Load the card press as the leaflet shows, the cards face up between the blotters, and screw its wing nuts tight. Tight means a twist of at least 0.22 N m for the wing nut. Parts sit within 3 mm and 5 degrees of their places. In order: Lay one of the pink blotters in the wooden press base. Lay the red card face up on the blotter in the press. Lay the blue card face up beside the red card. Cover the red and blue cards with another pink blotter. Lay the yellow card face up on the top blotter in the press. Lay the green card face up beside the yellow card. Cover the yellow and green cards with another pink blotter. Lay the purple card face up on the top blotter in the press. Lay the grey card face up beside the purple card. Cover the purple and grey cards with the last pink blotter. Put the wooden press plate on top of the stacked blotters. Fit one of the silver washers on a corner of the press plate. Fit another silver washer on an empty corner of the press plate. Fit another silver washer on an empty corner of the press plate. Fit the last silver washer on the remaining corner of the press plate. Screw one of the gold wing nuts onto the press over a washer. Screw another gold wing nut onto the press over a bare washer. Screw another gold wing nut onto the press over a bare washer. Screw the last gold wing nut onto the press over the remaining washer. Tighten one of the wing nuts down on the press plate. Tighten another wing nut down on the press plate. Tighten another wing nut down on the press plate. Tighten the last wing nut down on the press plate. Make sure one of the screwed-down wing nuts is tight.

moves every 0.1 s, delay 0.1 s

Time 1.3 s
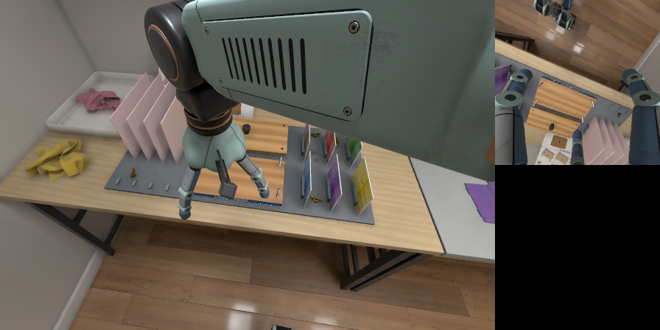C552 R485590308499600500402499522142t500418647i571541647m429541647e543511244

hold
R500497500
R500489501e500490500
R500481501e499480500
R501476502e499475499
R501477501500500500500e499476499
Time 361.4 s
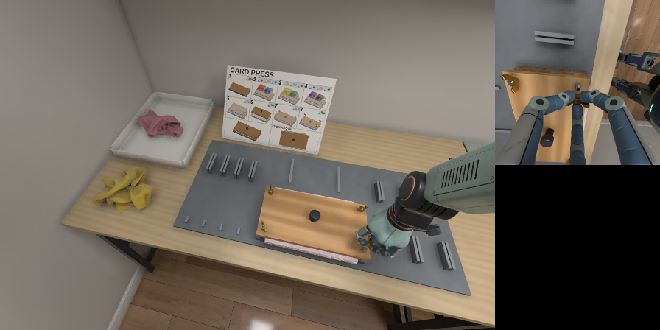C552 R582656304500600500440500420012t500487647i511506646m486508647e566519264

R501509499
R501510499t499509496i495496497
R501509499
R500505500
R500502500
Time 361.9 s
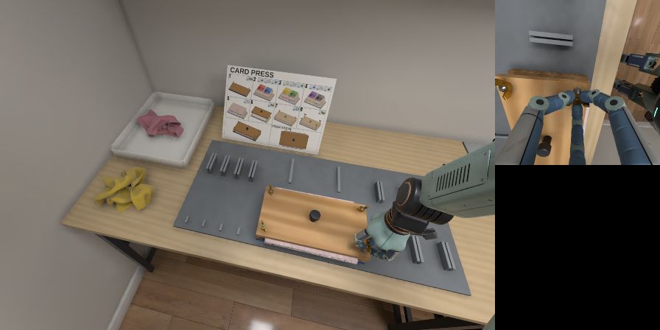C552 R582661304500600500440500420012t500487647i511506647m486508647e567521267

hold
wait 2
R500502500
R500504500
R500504500
R500504500
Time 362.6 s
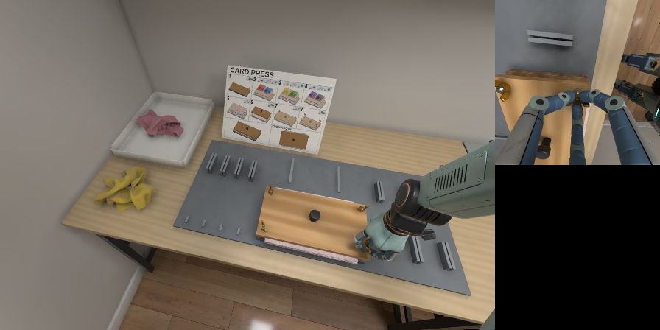C552 R582662304500600500440500420012t500487647i511506647m486508647e567521268

R500505500
R500506500
R500506500
R500505500
R500504500
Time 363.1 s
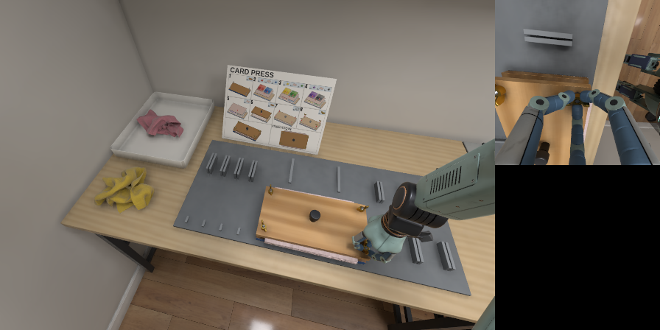C552 R582665304500600500440500420012t500487647i511506647m486508647e569523271

R500504500
R500500500t499508496m511492494
hold
hold
hold
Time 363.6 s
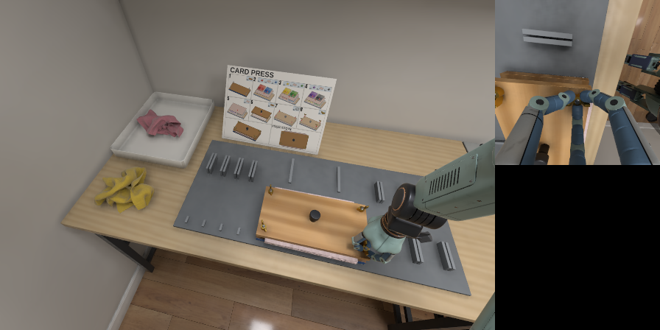C552 R582665304500600500440500420012t500487647i511506647m486508647e569523271

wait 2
R499500499500523500500
R499501499500546500500
R499501498500555500500
R499501498500555500500
R498501498500555500500t499509496i494498498m509491494
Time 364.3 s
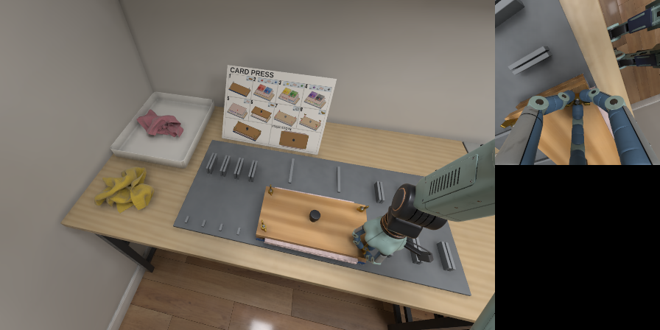C552 R582665304500600500402500483012t500487647i512505646m487508647e569523271

R498501498500556500500
R498501498500556500500
R497501499500554500500
R497501499499556500500
R497501499499556500500
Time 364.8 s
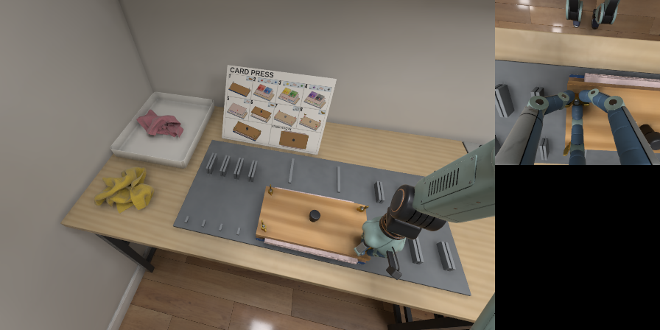C552 R581665303500600500436500577012t500487647i511505647m486508647e568523271

R497501500500555500500t499509496i496499498m510490494
R498501501500555500500
R498501501500556500500t499508496i495502499m511490494
R498500501500556500500
R499500501500556500500
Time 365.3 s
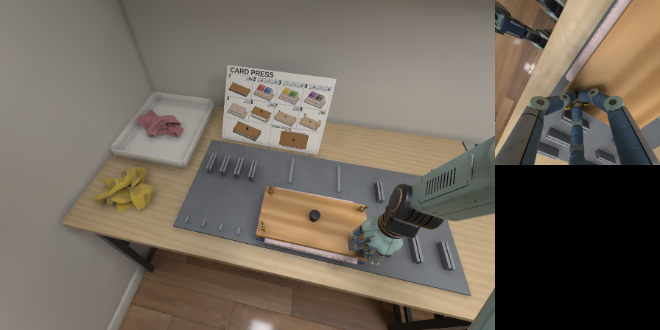C552 R581665304500600500533500594011t500489646i511505647m484508648e568523271

R499501502500556500500
R499501502500556500500
R500500502500556500500
R500500501500556500500t499506497i494500497m513491493
R501501501500555500500
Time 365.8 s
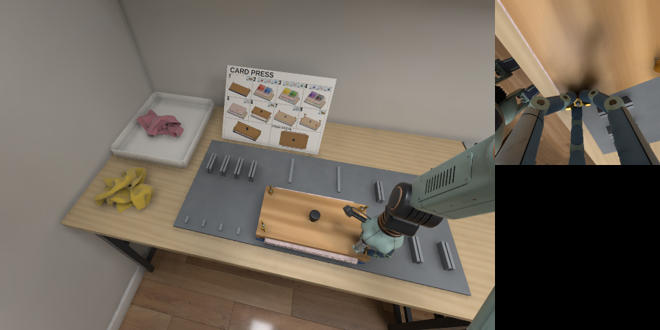C552 R581666305500600500598500517011t500490646i511506647m485508648e568524272

R501500501500555500500t499505498i493500497
R501500500500556499500
R501500500500555499500
R501500499500555500500
R501500499501555500500
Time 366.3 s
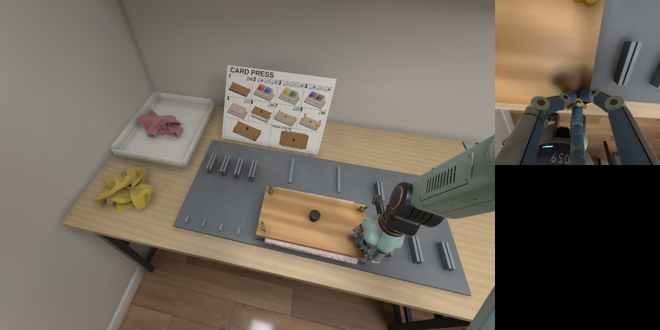C552 R582666305500600500573500432011t500489646i512506647m485508647e568524272

R501500498500556500500
R501500498500555500500
R500501498500552500500i491502497
R499500498500532500500
R499500498499512500500
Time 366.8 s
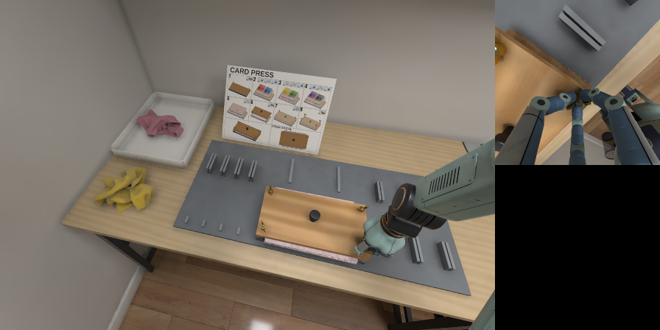C552 R582666305500600501484501401011t500489646i512505647m486508647e569524271

hold
hold
R500500500500500500500
hold
hold
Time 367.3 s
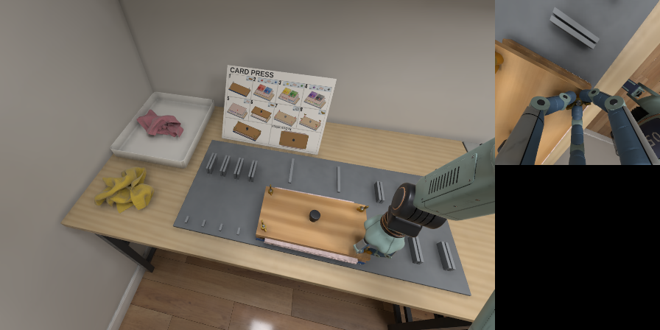C552 R582666305500600500479500402011t500489647i512505647m486507647e569524271

hold
R499500499500498500500t499504498i493500497m511493494
R499500499500497500500t500502499i497500499m505497498
R499500499t500499500i501500500m499500500
R499499499500498500500t500498500i502502500m497502500
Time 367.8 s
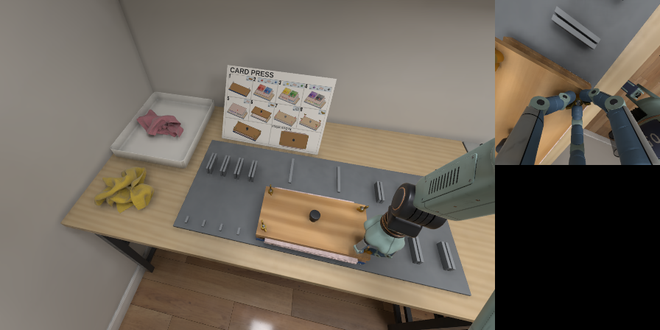C552 R582666304500600500482500402013t500487647i513505647m485508647e569524271

R498491498t500496500i504503500m496502500
R497484498500495500500t500488499i509508499m491506499
R498485498500476500500t500488499i509509499m495504499
R499491499500456500500t500493500i507509500
R500496501500447500500i502503500
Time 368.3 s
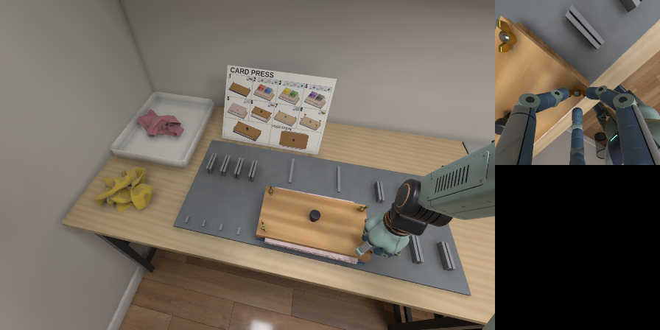C552 R582660304500600500517500401035t500475646i523513646m478512646e567520266

R500498501500444500500i499499500
R500499500500444500500i498498500
R500500500499444500500
R500500500499444500500
R500500500500444501500
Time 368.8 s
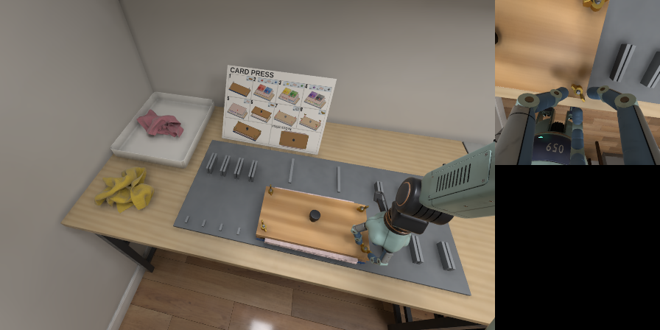C552 R581659304500600500594499466034t500475647i522513646m478513646e566520266

R500500500500444501500
R501500500500445500500
R500500500500444500500
R500500500500444501500
R500500500500444501500
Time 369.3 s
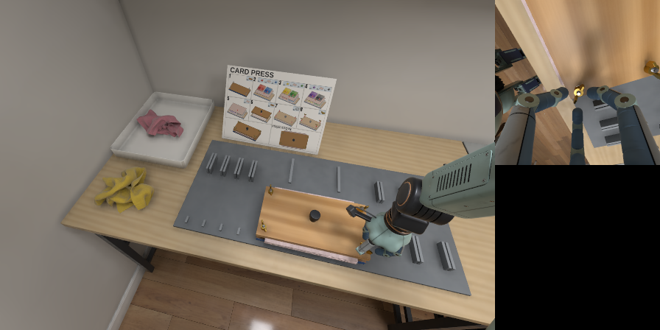C552 R581659304500600500576500564034t500475647i522513646m478513646e567520266

R500500500500444500500
R500500500500445500500
R500500500500445500500
R500500500500444500500
R500500500500444500500
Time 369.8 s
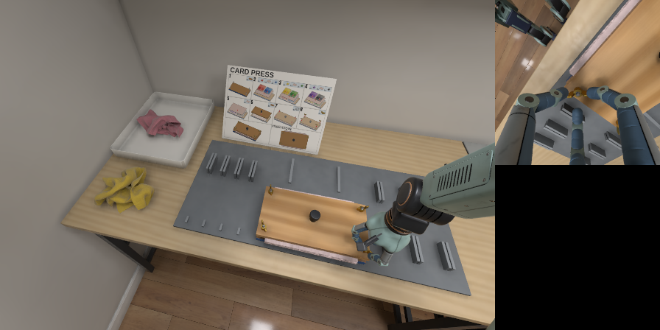C552 R581659304500600500482500598034t500475647i522513646m478513646e566520266

R500500500500445500500
R500500500500444500500
R500500500500444500500
R500500500500443500500
R500500500500445500500
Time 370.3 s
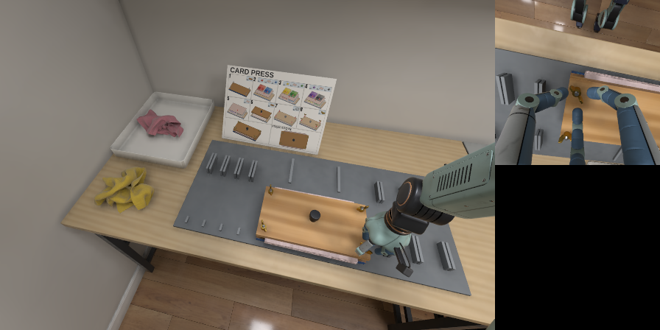C552 R581659304500600500406500534034t500475647i522513646m478513646e566520266

R500500500500444500500
R500500500500444500500
R500502500500448500500
R500508500500467500500
R500513500
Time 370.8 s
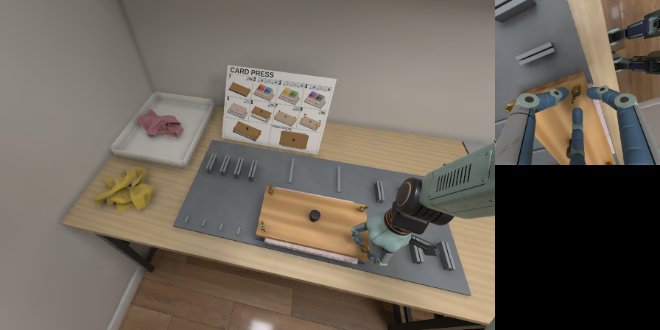C552 R582661304500600500416500446034t500475647i522513646m478513646e567521267

R500513500
R500510500
R500505500
hold
R500500500
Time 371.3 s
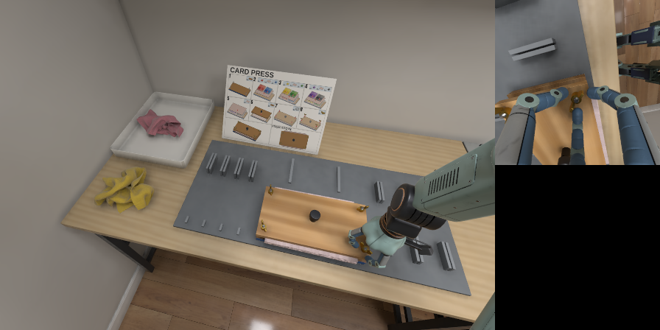C552 R582665304500600500416500446034t500475647i522513646m478513646e568523271

hold
Rt500505500i496498500m504498500
hold
R500500500500501500500t500505500i496498500m504498500
R500500500500502500500t500505500i496498500m504498500
R500500500500502500500t500505500i496498500m504498500
R500500500500502500500t500505500i496498500m504498500
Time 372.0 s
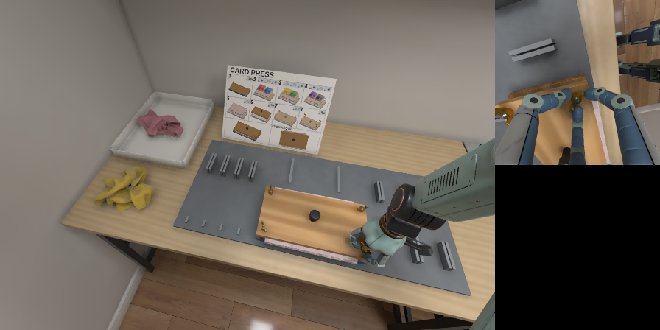C552 R582665304500600500415500447022t500482647i517510646m483510646e568523271

R500500500500504500500t500500499i496497500m504497500
R500500500500508500500i496497500m504497500
R500500500500514500500i496497500m504497500
R500500500500530500500i496498500m505497500
R500500500500546500500i500500499m505496499
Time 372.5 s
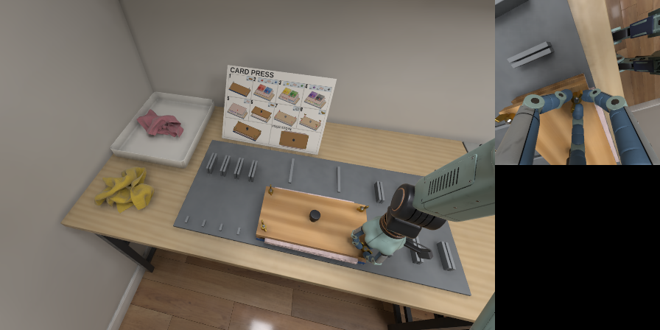C552 R582665304500600500409500458015t500482646i512507647m487508647e568523271

R500500501500553500500t500499501i500501500m505494499
R501500501500556500500i501501500m505493499
R501501500500555500500t500502499i496498498m505494496
R501501500500555500500t500507497i490494495m509491493
R501501499499554500500t500511495i486492492m514487489
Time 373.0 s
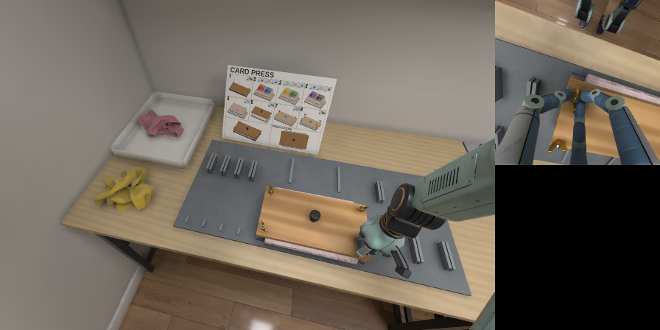C552 R581665304500600500419500559013t500482646i511506646m491510648e568523271

R501500499499555500500
R501500499500555500500
R501500498500555500500m512487491
R501500498500555500500
R500500498499554500500
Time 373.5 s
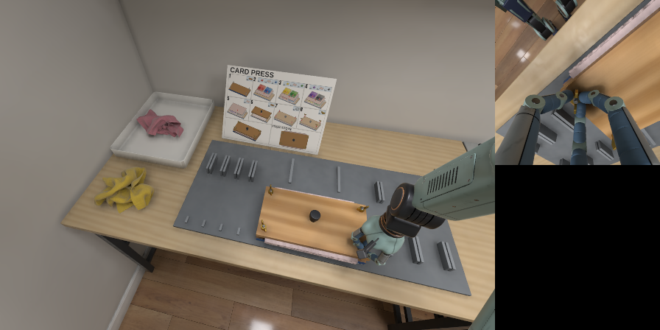C552 R582666304500600500508500600010t500484646i509506646m493510647e569524271

R500500497499556500500
R500500497500555500500
R499500497500554500500
R499500497500554500500
R499500497500556500500
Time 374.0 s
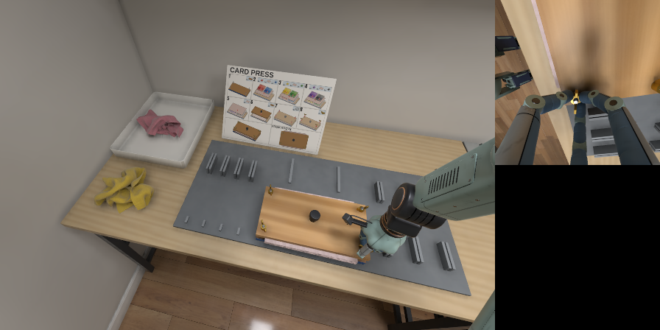C552 R582666304500600500584500554010t500484646i509506646m493510647e569524271

R498500498500555500500
R498500498499555500500
R498500498499555500500
R498500499500556500500
R498500499500556500500i487492492m511486492
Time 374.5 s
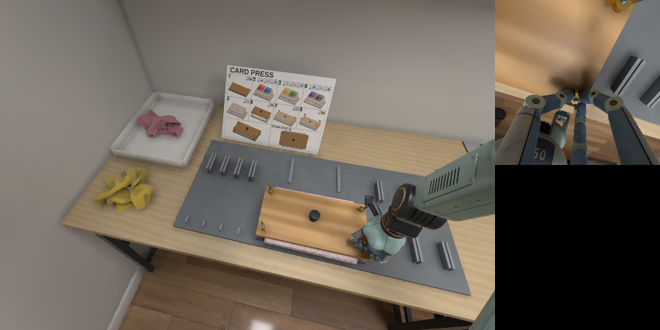C552 R582666304500600500584500446010t500484646i510506646m493510647e569524271

R498500499500555500500
R497500500500555499500
R498500500500555499500
R498500501500551500500
R498500501500533500500m509487492
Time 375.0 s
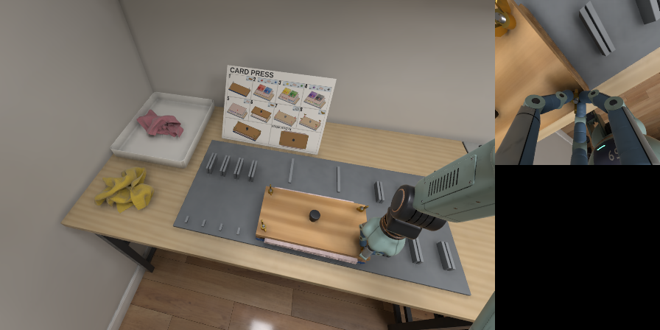C552 R582666303500600500498500400010t500484646i510505646m494510647e569524271

hold
hold
R500500502500500500500t500510495i485494492m507487493
R500500500
hold
hold
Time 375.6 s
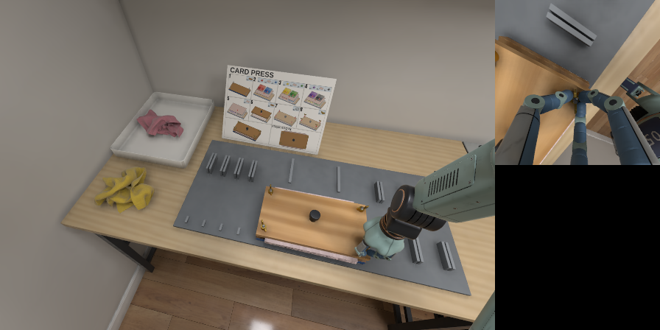C552 R582666303500600500479500402010t500483646i510505646m494509646e569523271

hold
R500500500
hold
Ri487495493m507487494
hold
Rt500510495m508489494
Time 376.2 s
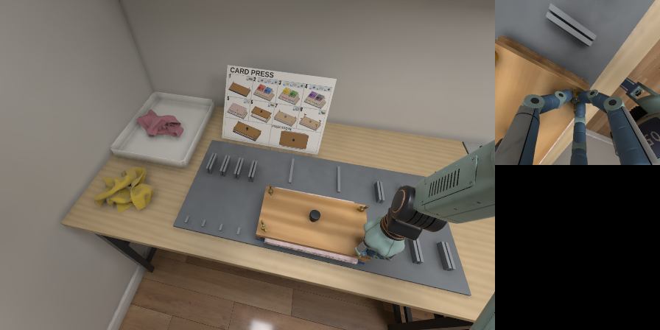C552 R582666303500600500479500402010t500483646i509504645m493509646e569523271

R499500501t500505498i494498497m503494497
R499500502500499500500t500499500i501500500m500500499
R499500502500498500500t500497500i502501500m498501500
R499499502500498500500t500495500i503502500m496501500
R500494502500498500500t500491500i509506500m486504500
R500486503t500495500i511507500m484504500
